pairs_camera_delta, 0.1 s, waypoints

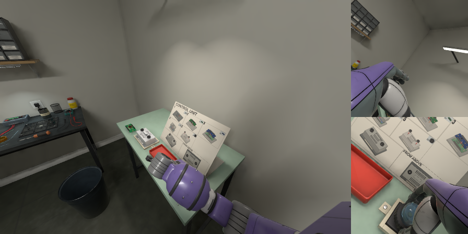R 10 296 582, -1 87 50, 71 -35 62, 48, tips 14 14 124, 24 77 125, 6 77 125, -10 42 56. L -437 51 261, 74 -22 63, 59 66 -46, 96, tips 15 12 123, 21 -106 124, 4 -106 125, -13 -107 122. Base. Head -20 30. Camera 584, 0 -87 -50

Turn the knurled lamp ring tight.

R: position x=+0 y=+0 z=+0 rotation rx=+0.1 ry=-0.1 rz=-0.6 grip=-14 thumb thumb_x=+0 thumb_y=+2 thumb_z=+0 index index_x=+0 index_y=-1 index_z=+0 middle middle_x=+0 middle_y=-1 middle_z=+0 ring ring_x=+0 ring_y=+0 ring_z=+0 | L: position x=+0 y=+0 z=+0 rotation rx=-0.1 ry=-0.1 rz=-0.1 | base forward=+0 left=+0 turn_left=+0.0 | head pan=-0.2 tilt=+0.2
